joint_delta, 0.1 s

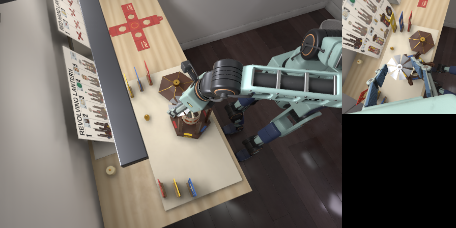R joints -66 57 -90 99 -134 -61 29, 568 0 260, 25 -36 -90, -84 -54 -1, 79. Torso joints 406. Base. Camera 692 307 893, -12 -40 -91, -94 34 -3

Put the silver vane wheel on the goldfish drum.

R447487462577487512490492 B500500500
